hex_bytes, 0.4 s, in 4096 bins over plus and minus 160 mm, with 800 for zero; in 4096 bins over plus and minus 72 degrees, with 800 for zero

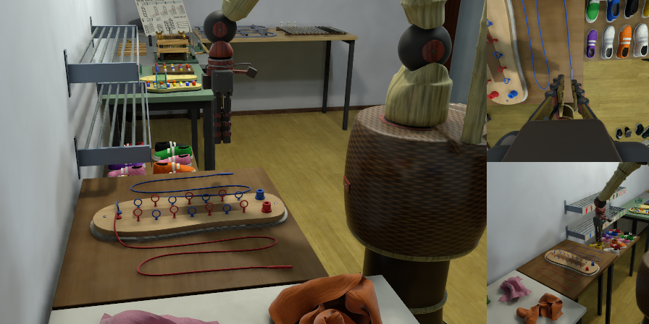R -55 434 1289, 0 100 0, -19 0 98, 15. Camera 556, 0 37 93, 100 -1 0

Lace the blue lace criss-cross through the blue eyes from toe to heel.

8438298B27FE7FF80EE3E
